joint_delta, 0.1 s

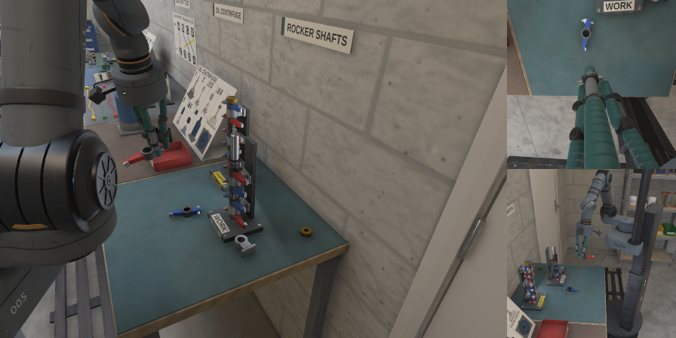R joints -6 -90 23 108 -17 44 20, 190 420 260, 4 21 -98, 94 -35 -4, 24. Torso joints 868. Base. Camera 428 -250 608, -1 86 -51, 100 3 3

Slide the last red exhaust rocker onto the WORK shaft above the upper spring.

R471578483451498585234477 B500500500
